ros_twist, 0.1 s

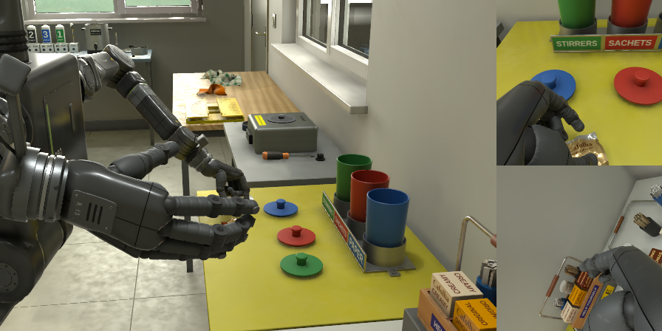R 382 -468 461, 64 76 -8, 70 -63 -34, 96, tips 15 -12 123, 21 106 124, 4 106 125, -13 107 122, -28 104 102. L 381 368 61, 26 -47 -84, -88 -48 0, 16, tips 15 -25 125, 15 -69 125, 7 -43 74, -10 -40 66, -22 -39 59. Base. Camera 433 -979 662, -2 94 -34, 100 1 0

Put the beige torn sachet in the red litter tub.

right_twist: {linear: {x: 0.000, y: 0.000, z: 0.000}, angular: {x: 0.00, y: 0.00, z: 0.00}}
right_gripper: {position: 0.096}
right_thumb: {thumb_x: 0.000, thumb_y: 0.000, thumb_z: 0.000}
right_index: {index_x: 0.000, index_y: 0.000, index_z: 0.000}
right_middle: {middle_x: 0.000, middle_y: 0.000, middle_z: 0.000}
right_ring: {ring_x: 0.000, ring_y: 0.000, ring_z: 0.000}
right_little: {little_x: 0.000, little_y: 0.000, little_z: 0.000}
left_twist: {linear: {x: -0.004, y: 0.004, z: -0.006}, angular: {x: 0.00, y: 0.00, z: 0.00}}
left_gripper: {position: 0.016}
left_thumb: {thumb_x: 0.000, thumb_y: 0.000, thumb_z: 0.000}
left_index: {index_x: 0.000, index_y: 0.000, index_z: 0.000}
left_middle: {middle_x: 0.000, middle_y: 0.000, middle_z: 0.000}
left_ring: {ring_x: 0.000, ring_y: 0.000, ring_z: 0.000}
left_little: {little_x: 0.000, little_y: 0.000, little_z: 0.000}
cmd_vel: {linear: {x: 0.000, y: 0.000}, angular: {z: 0.00}}
